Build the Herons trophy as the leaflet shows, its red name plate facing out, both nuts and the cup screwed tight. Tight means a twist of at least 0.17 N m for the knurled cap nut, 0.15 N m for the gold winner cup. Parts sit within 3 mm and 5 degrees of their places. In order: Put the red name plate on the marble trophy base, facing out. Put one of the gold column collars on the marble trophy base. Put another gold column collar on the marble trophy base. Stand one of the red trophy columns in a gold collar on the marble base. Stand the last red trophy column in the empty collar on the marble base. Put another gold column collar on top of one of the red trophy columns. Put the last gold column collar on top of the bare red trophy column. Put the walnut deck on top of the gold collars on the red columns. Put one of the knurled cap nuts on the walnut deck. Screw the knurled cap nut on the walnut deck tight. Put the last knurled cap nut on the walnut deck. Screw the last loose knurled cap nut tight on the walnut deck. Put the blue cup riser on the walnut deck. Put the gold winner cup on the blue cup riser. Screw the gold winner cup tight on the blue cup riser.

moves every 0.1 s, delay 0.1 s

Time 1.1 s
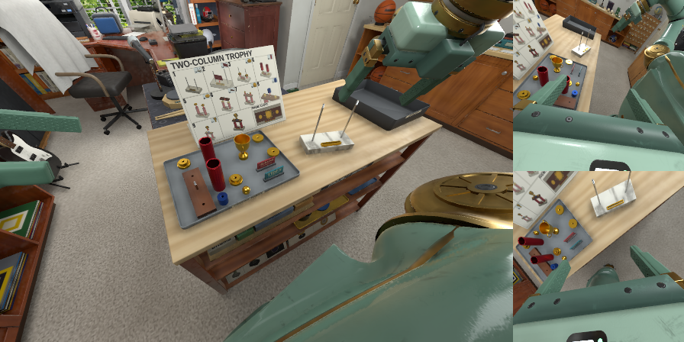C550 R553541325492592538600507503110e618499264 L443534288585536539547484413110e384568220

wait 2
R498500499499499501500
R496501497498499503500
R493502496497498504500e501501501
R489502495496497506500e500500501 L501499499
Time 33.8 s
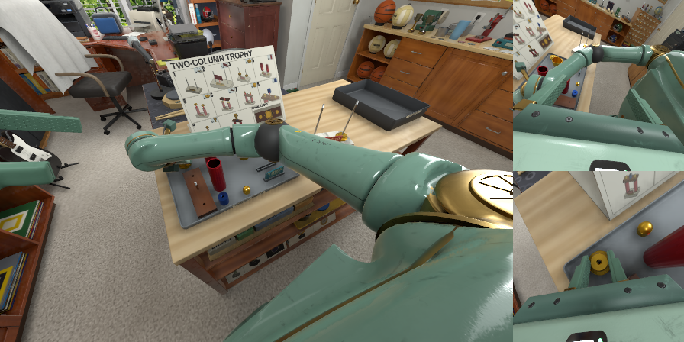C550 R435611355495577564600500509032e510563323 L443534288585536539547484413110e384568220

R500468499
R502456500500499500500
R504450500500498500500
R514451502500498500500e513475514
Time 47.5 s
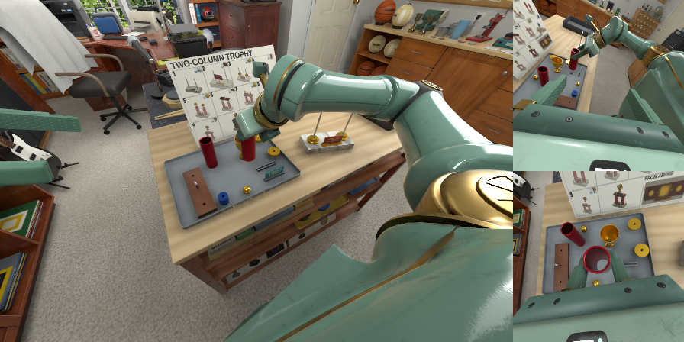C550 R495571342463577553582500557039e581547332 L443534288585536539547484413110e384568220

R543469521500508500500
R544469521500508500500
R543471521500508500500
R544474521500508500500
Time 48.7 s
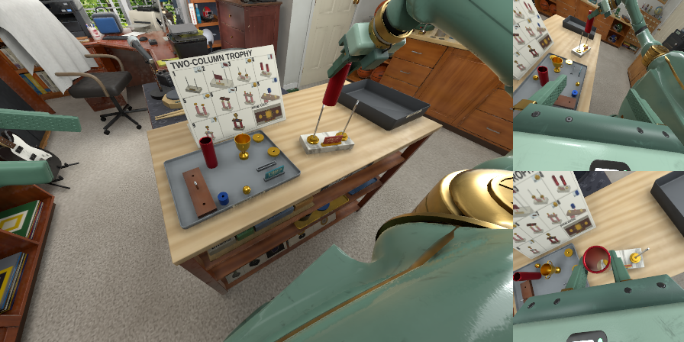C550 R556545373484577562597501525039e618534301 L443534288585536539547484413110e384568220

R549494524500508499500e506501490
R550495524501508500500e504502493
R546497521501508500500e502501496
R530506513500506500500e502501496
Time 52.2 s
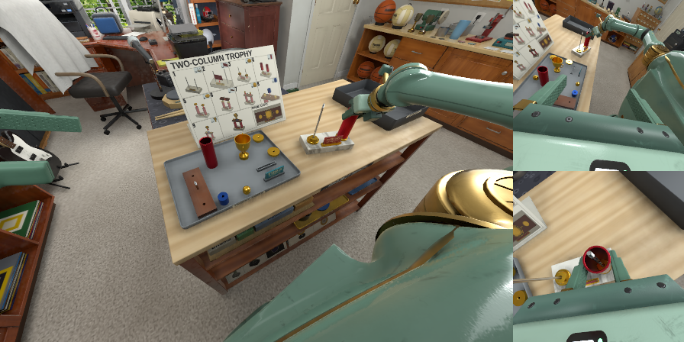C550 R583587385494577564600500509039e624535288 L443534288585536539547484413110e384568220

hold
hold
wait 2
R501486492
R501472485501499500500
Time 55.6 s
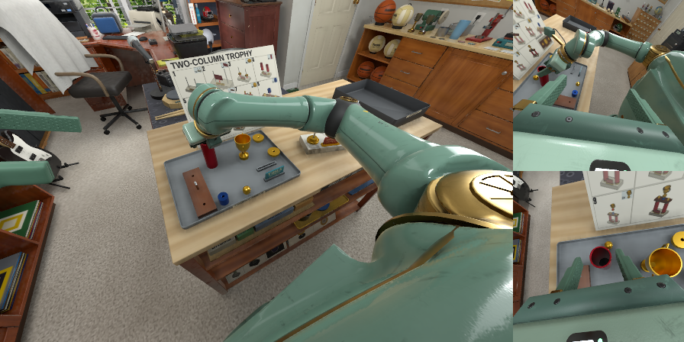C550 R459588352464577553582500557061e550558337 L443534288585536539547484413110e384568220

R501500500500500500500
hold
hold
R500506502
R500512504
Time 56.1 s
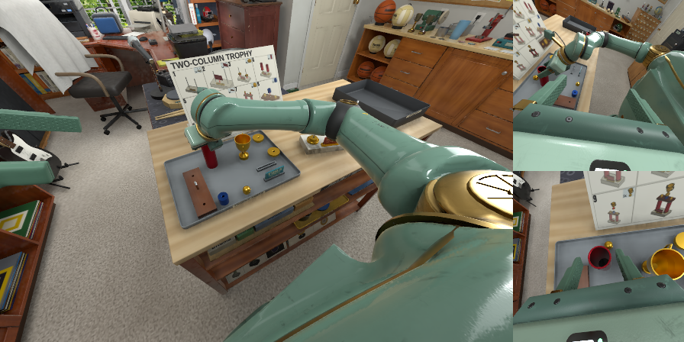C550 R459589352463576553582500557061e550558336 L443534288585536539547484413110e384568220

R500512504
R499510503
R500506501
hold
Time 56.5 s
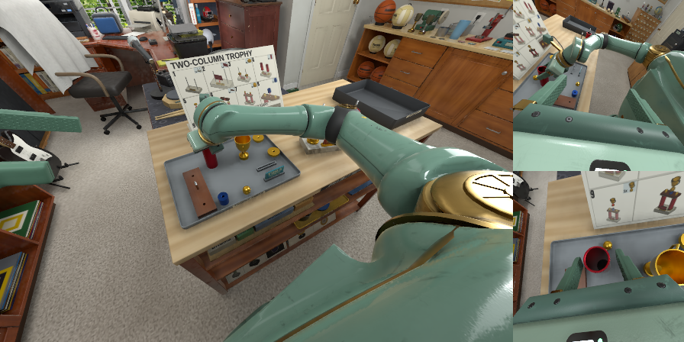C550 R459594354463577553582500557061e550561336 L443534288585536539547484413110e384568220

hold
R500499500500500500460
R500499500500500500460
R500499500500500500460
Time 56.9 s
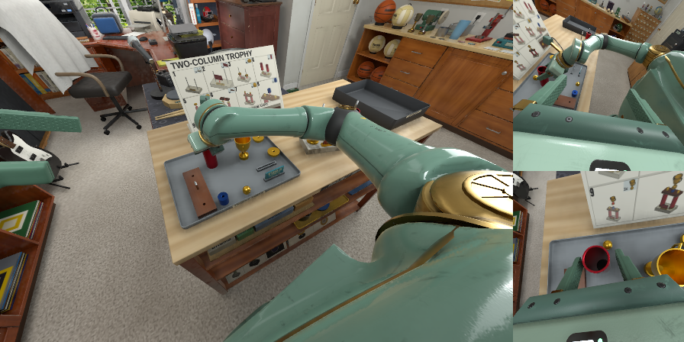C550 R459595354463577553582500557046e550561336 L443534288585536539547484413110e384568220

R500499499500500500490
R500499499500500500490
R500499500500500500490
hold
hold
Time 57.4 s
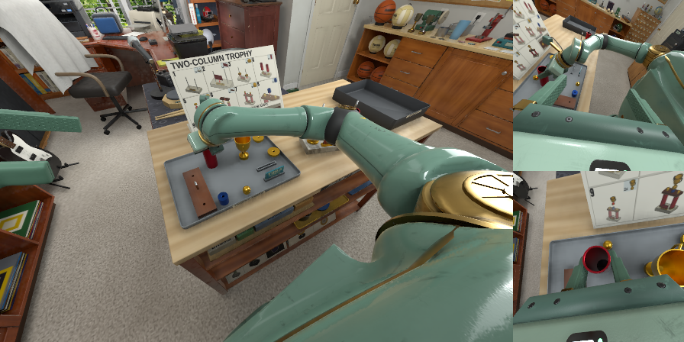C550 R458595354463577553582500557038e550561336 L443534288585536539547484413110e384568220

R501499499
hold
hold
hold
R500484499
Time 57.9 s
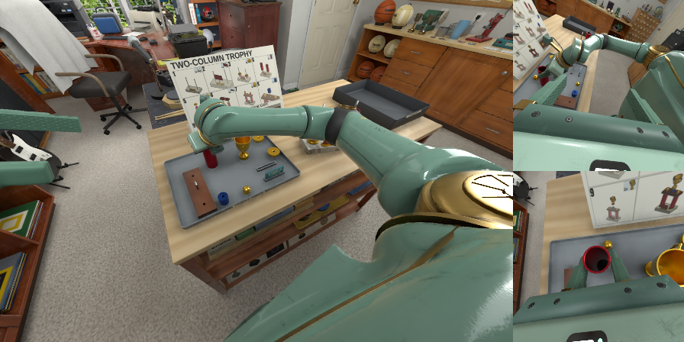C550 R459595354463577553582500557038e550561336 L443534288585536539547484413110e384568220

R501467500500501500500
R508456501500502500500
R517453504500503500500
R531459508
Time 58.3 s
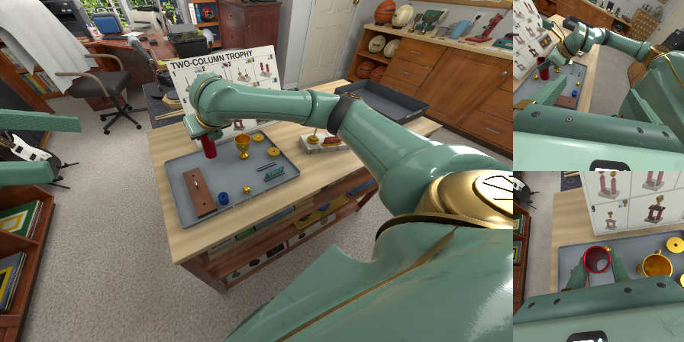C550 R461580355464576554583500556038e550555337 L443534288585536539547484413110e384568220

R543469511500502500500
R549473513500503500500
R549473514
R548474513500502499500
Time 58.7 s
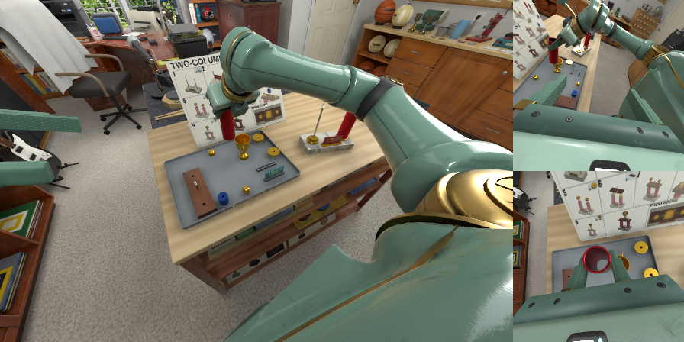C550 R479566360466576555585500553038e565546337 L443534288585536539547484413110e384568220

R549475513499503499500
R550476514500503500500
R551478514500503500500
R552480514500503500500
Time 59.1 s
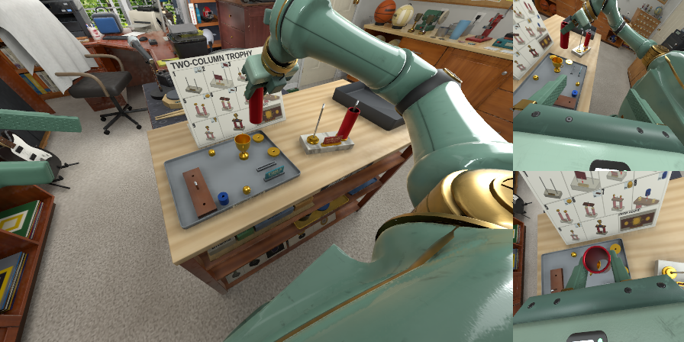C550 R501555366468576556587500550038e584541332 L443534288585536539547484413110e384568220

R552482514500503500500
R553485514
R553487515500502500500
R553488514500503500500
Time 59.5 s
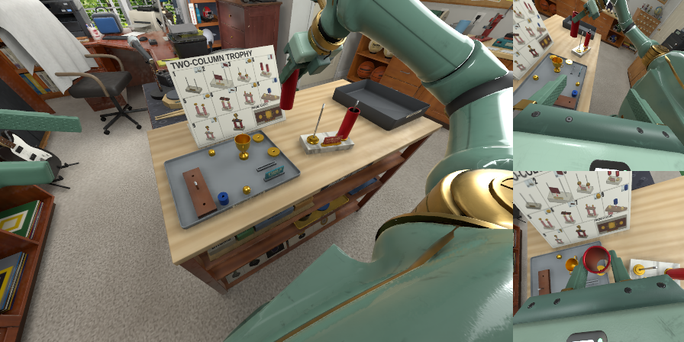C550 R524548372470576557588500547038e601538321 L443534288585536539547484413110e384568220

R553488514500503499500
R553488514500503499500
R550490513
R533502509501502500500
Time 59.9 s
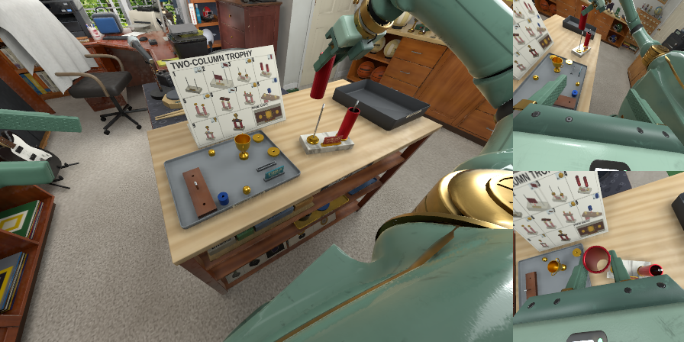C550 R547543379472577558590500543038e612535309 L443534288585536539547484413110e384568220

R514513504
R504512501
hold
hold
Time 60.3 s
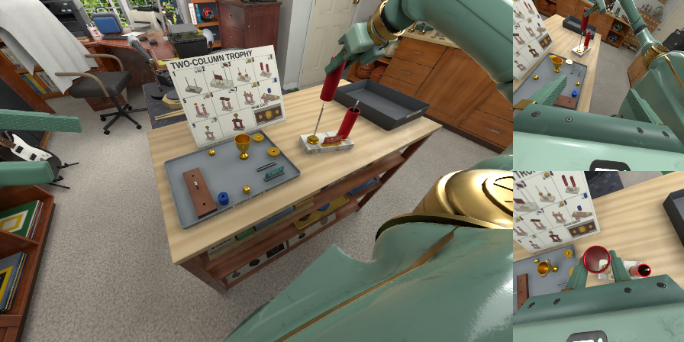C550 R554547381473576559591500542038e617534302 L443534288585536539547484413110e384568220

hold
hold
R498513499
R497529499
R499542499
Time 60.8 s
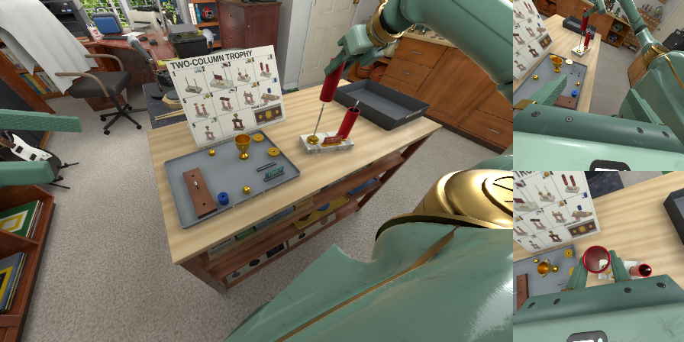C550 R553549381473576559591500542038e617534302 L443534288585536539547484413110e384568220

R500549500e506502490
R500552500
R501549500
R501539499
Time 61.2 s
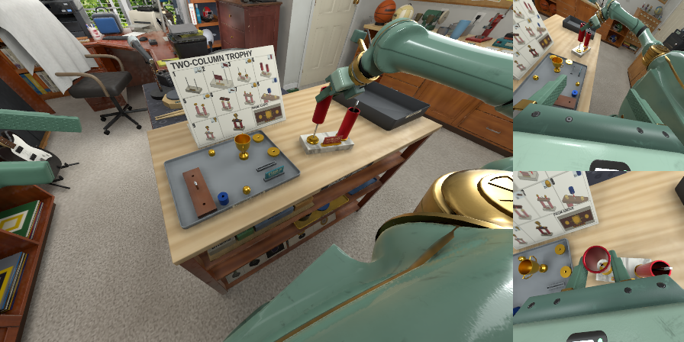C550 R552570381473576559591500542038e619534298 L443534288585536539547484413110e384568220

R500527498
R500514499
hold
hold
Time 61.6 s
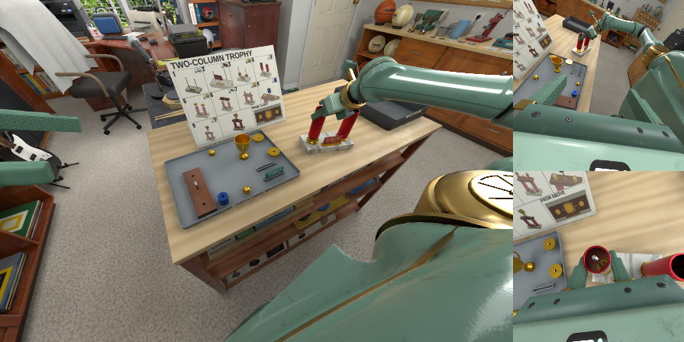C550 R553583380473576558591500542038e619534297 L443534288585536539547484413110e384568220

hold
hold
R500504499
R501508499
R501510499
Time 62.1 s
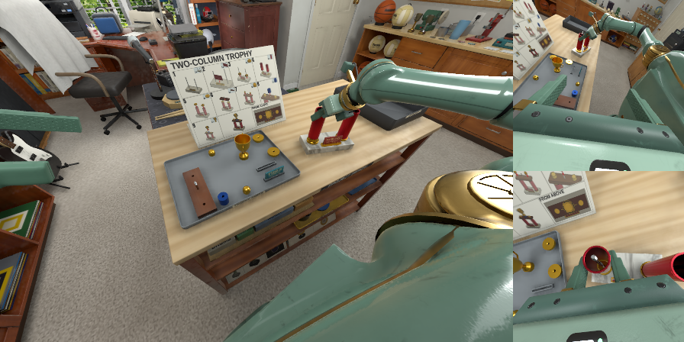C550 R553585380473576558591500542038e619534298 L443534288585536539547484413110e384568220

R500509500
R500506500
hold
R500503500
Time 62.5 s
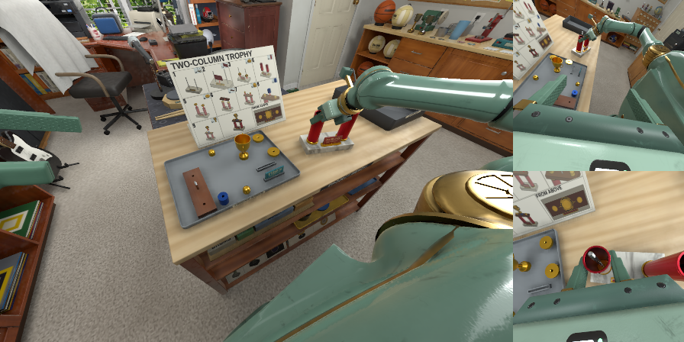C549 R553587381473576559591500542038e619535298 L443534288585536539547484413110e384568220

hold
R500503500499500500515
R500503500499500500514
R500502500500500500500
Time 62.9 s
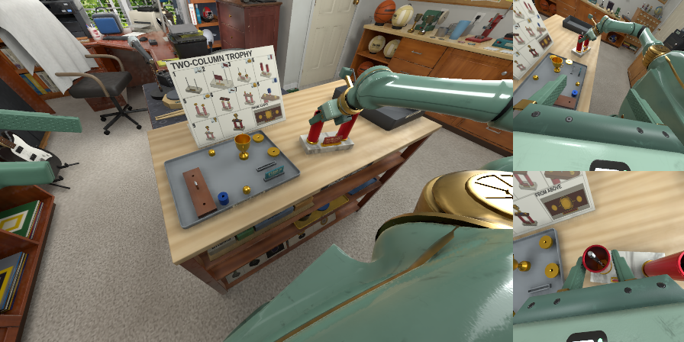C550 R553588380473577558591500542053e619535298 L443534288585536539547484413110e384568220

hold
hold
hold
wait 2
R500499500e499496501
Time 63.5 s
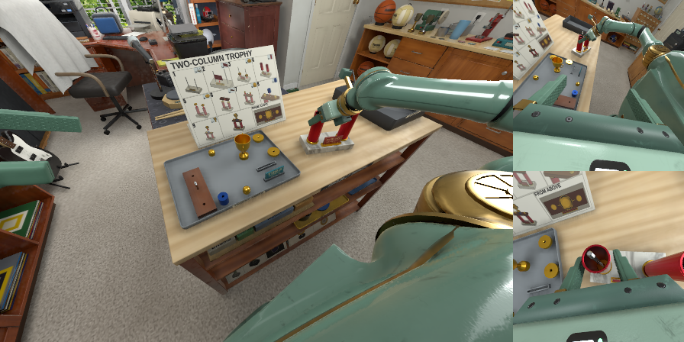C550 R553588380473577558591500542052e619535298 L443534288585536539547484413110e384568220

Re499492501
Re498489501
Re498488501
Re498488501
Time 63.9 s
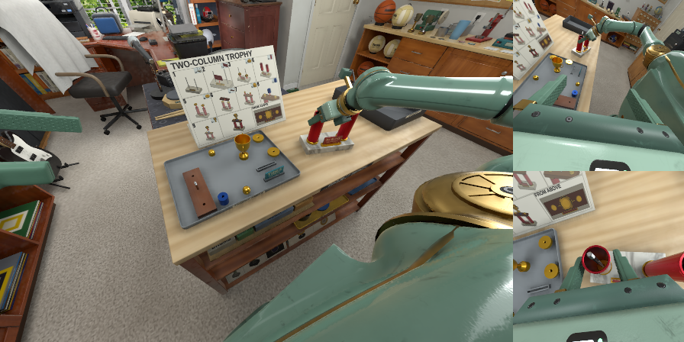C550 R553588380473577558591500542052e619531298 L443534288585536539547484413110e384568220

R500498500e498488501
Re497487501
R500499500e496487502
Re497490501
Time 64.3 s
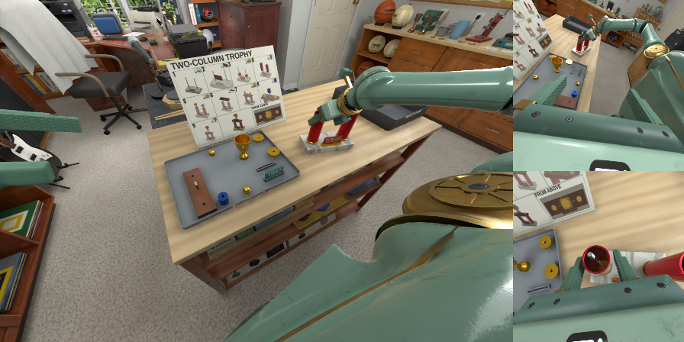C550 R553588380473577558591500542052e617526299 L443534288585536539547484413110e384568220

hold
hold
hold
hold
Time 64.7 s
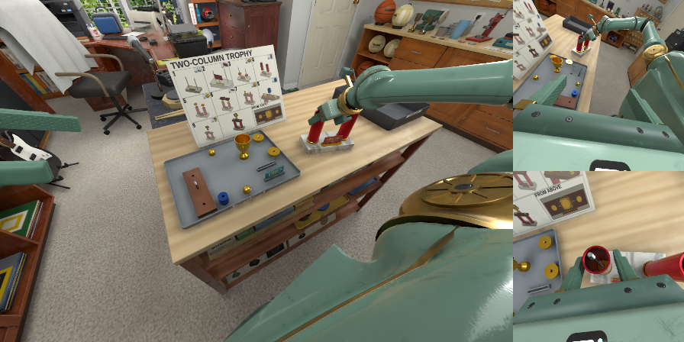C550 R553588380473577558591500542052e617523299 L443534288585536539547484413110e384568220

R503489493499502500500
R505480488498505500505
R505479485495509501500
R503483485492514503503
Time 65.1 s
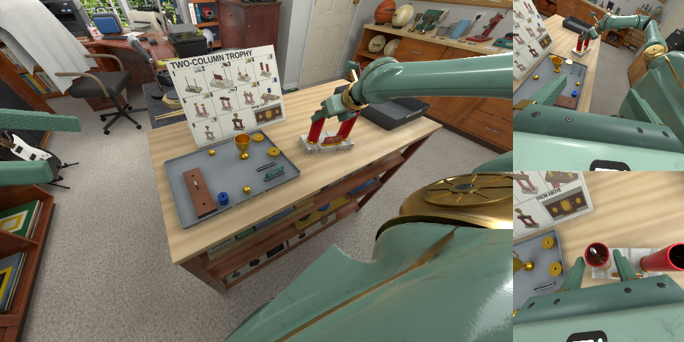C550 R554582377476578558593501537052e617520297 L443534288585536539547484413110e384568220

R496493486491516503500
R489503485491516502500
R484510485491516502500
R481513485490516503503e493524523
